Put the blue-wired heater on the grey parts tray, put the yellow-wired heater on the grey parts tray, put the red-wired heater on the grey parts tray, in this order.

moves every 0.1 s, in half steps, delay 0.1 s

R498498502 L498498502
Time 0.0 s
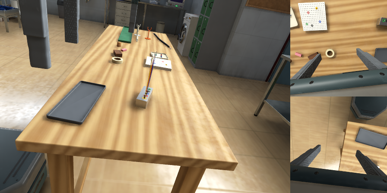C529 R467528332500600500497500600128e403496289 L490544495500600500503500400128e426505544

R507506513500502502500e513494510 Le503502494
R518518532500508502484e524484521 Le503502494
R530530552499518506500e537472532
R537538563501528512489e547470544 L498500502
R539538565502538516500e554462553
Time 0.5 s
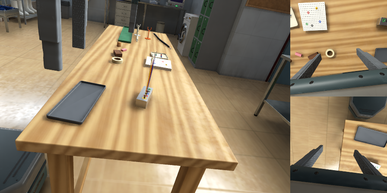C529 R471531337497600500503500600101e406494291 L490544495500600500503500400128e427505544

R537538563502542518488e554460557
R535536560504546517500e552468556
R535534560504546517488e552488558
R535532560506546517500
R535532560508546517488
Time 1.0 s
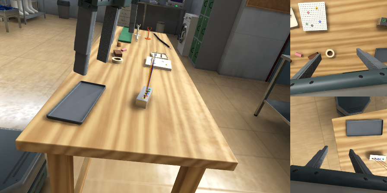C529 R479539349485599505532500595077e415487301 L490544495500600500503500400128e427505544

R535534560508546515500
R535534562510546515495
R537534563510546515500
R537534563512544516500
R537534565513544514500
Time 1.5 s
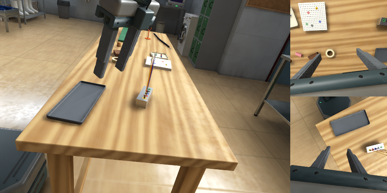C529 R486546361477596517560500580060e424491312 L490544495500600500503500400128e427505544

R539534565513546512500
R539532563513546512500
R539532565515546512500
R539532565517546510500
R539534565517546508500
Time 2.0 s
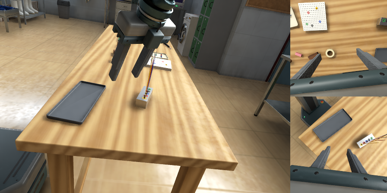C529 R494553374476591533582501558060e430497321 L490544495500600500503500400128e427505544

R539532565517546508500
R539532567519546506500
R539532567519546506500
R537534567520546504500
R536532569520546502500
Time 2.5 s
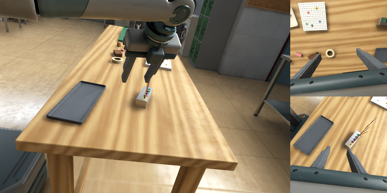C529 R502560387484585550595500530060e432504325 L490544495500600500503500400128e427505544

R534532568520546502500
R532532568520546500500
R530532568520546500500
R530534572520546498500
R529536576521544496500e490540497
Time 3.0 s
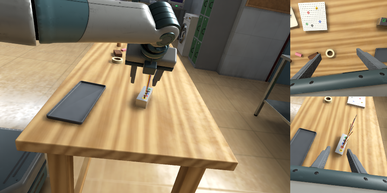C529 R510567401501577564600500499060e431513324 L490544495500600500503500400128e427505544

R526536573517536496500e499536510
R520536569512526497500
R514526554508516499500
R506516533
hold
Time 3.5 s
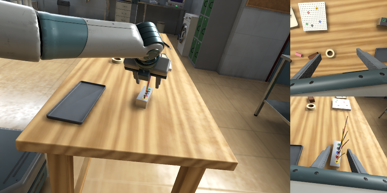C529 R515574414515571569598500478060e430519325 L490544495500600500503500400128e427505544

R500500504500502498500
hold
hold
R498500502500500500470
R499514510
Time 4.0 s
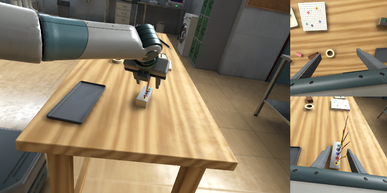C529 R515575415516571569597500477056e430520326 L490544495500600500503500400128e427505544

R502530516500500500478
R502538518
R502538514500500500496
R499528510
R498518504
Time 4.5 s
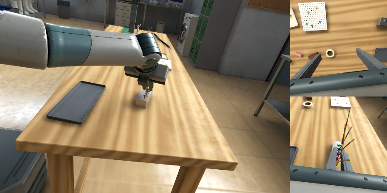C529 R516581418516571569597500477014e431523329 L490544495500600500503500400128e427505544

R498508500
hold
R498500500
R498498500500500500492
hold
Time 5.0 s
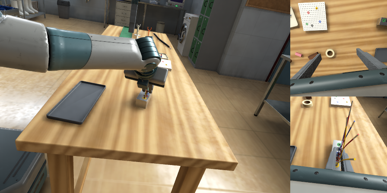C529 R516583418516571569597500477012e431525330 L490544495500600500503500400128e427505544

hold
hold
hold
R498488500
R498476500
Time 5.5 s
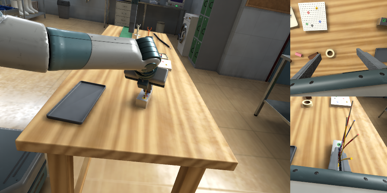C529 R516583418516571569597500477005e431525330 L490544495500600500503500400128e427505544

R498452500
R498432504
R500412516496500500500
R502400532490500501500
R501392546479500504500
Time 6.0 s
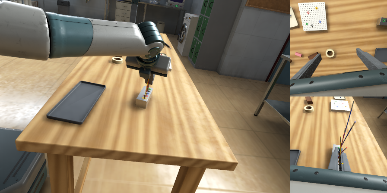C529 R516572419516571568597500477005e431520329 L490544495500600500503500400128e427505544

R494390550467500508500
R467400544459498509500
R438418527454496511500
R410460496453494509500
R391500465452494511500
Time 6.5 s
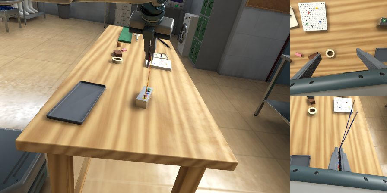C529 R511553427511586550598500479005e438500338 L490544495500600500503500400128e427505544

R384530440452494511500e489450477
R382544426452494511500
R385550418453494509500
R383552414452492511500
R385550412451492508500
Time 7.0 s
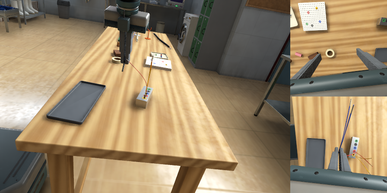C529 R489560416504598520598499482005e436489333 L490544495500600500503500400128e426505544

R388550411450492510500
R388548411451494508500
R390548411453494509500
R391548411459494507500e495494491
R393552415467494506500
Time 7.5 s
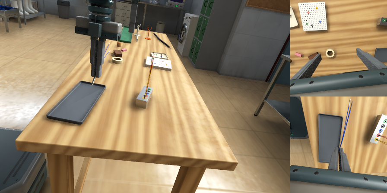C529 R467569398499599488599499487005e434485330 L490544495500600500503500400128e426505544

R404556424
R417560438
R439562455
R459558471498500502500
R478542485
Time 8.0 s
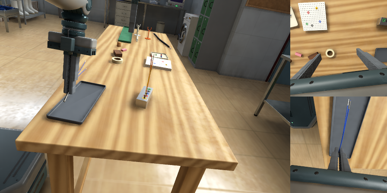C529 R451581385498597477599499489005e431488324 L490544495500600500503500400128e427505544

R489522495
hold
hold
hold
hold
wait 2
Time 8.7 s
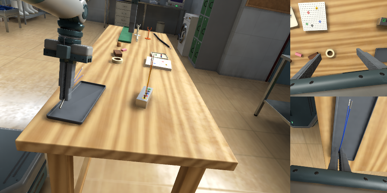C529 R449585384497597476599500489005e431491322 L490544495500600500503500400128e427505544

hold
R498496500
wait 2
R498512500
R500526500
R500532502
R502528504
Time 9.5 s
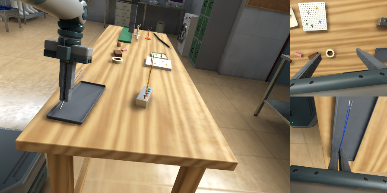C529 R449587384497597476599500489005e431492323 L490544495500600500503500400128e427505544

R500520504
R500514504500500500511
hold
hold
R498500500
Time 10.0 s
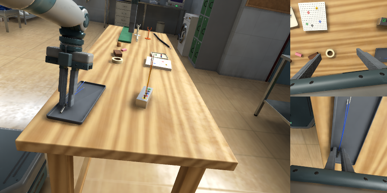C529 R449591385497597476599500489016e432495324 L490544495500600500503500400128e427505544

R500494500
R504472498502502500500
R516446498506502499517
R538428498518502498500e478462463
R558424501531504495528
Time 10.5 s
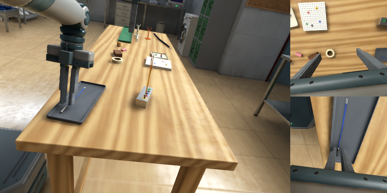C529 R451588385497597477599500489021e431494323 L490544495500600500503500400128e427505544

R580430505543506495500
R592442507547506493512
R602454510551506492500
R605462514551506492500
R609470519552506490500
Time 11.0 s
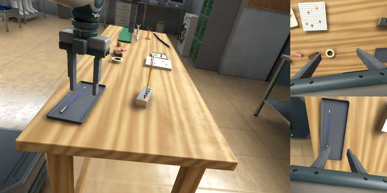C529 R466575386500600503599501486060e424491312 L490544495500600500503500400128e427505544

R610476525552506490500
R611482529552506488500e498546496
R611486535552508488500
R610490539550508488500
R607494547550508488500
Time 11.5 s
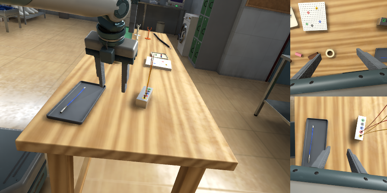C529 R488571391506593537598501482060e422498308 L490544495500600500503500400128e427505544

R602500554550506488500
R596510557548506487500
R580520558538506488500
R559528551527504491500
R534524536
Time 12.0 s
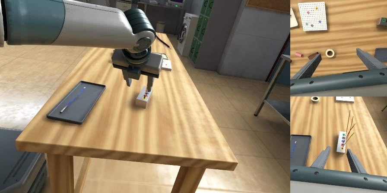C529 R508572400514575564598501478060e425512314 L490544495500600500503500400128e427505544

hold
R505504511
hold
hold
hold
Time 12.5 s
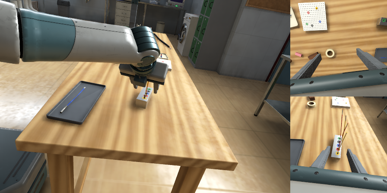C529 R513575405516571569597500477060e427517318 L490544495500600500503500400128e427505544

hold
hold
R496498502
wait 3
R499514510500500500470
R502528518500502500460
R502538520500500500465
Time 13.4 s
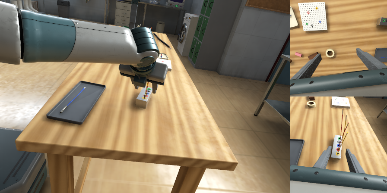C529 R513576406516571569597500477037e427518318 L490544495500600500503500400128e427505544

R500536516500500500492
R499528508
R500520504
hold
hold
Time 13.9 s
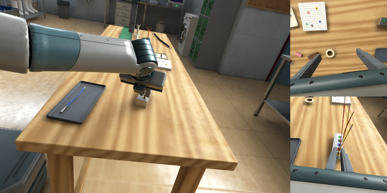C529 R513583408516571569597500477014e428522321 L490544495500600500503500400128e427505544

hold
R498498500500500500493
hold
hold
hold
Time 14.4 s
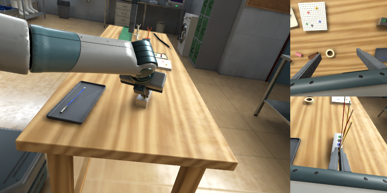C529 R513583408516571569597500477006e428522322 L490544495500600500503500400128e427505544

R496496502
R496488502
R498476500
R498452500
R496432496498500500500
R486416478492500501500e500440482
R471412458485500504500
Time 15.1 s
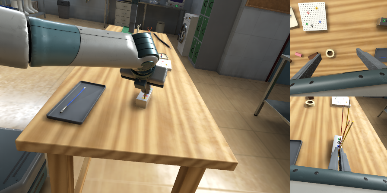C529 R513577408516571569597500477006e428519321 L490544495500600500503500400128e427505544

R450424442473498507500
R431446436463496510500
R415468436456494511500
R402488440452494511500
R395502448450494510500
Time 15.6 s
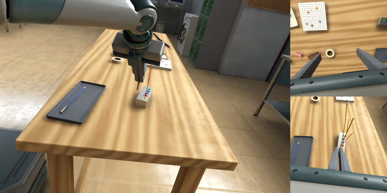C529 R504564398512582555598500478005e425503313 L490544495500600500503500400128e427505544

R391510453450494510500
R390516461450494510500e500446502
R389522465450494510500
R389526471448492510500
R388530473448492510500
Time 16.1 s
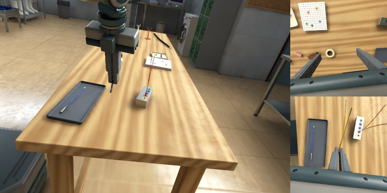C529 R483566389505596526598500482005e422492309 L490544495500600500503500400128e427505544

R392534477448492510500
R396540480451494508500
R405552485453494509500
R419562489455494507500e542502569
R441566491465496506500
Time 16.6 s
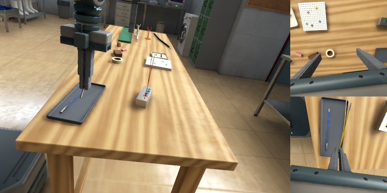C529 R463574385499600493599500487005e426487315 L490544495500600500503500400128e427505544

R462562494475496503500
R478542497
R488524499
R494508499
hold
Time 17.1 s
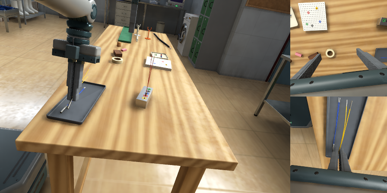C529 R455585384497597476599500489005e432489324 L490544495500600500503500400128e427505544

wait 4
R500498498
hold
hold
hold
R498514500
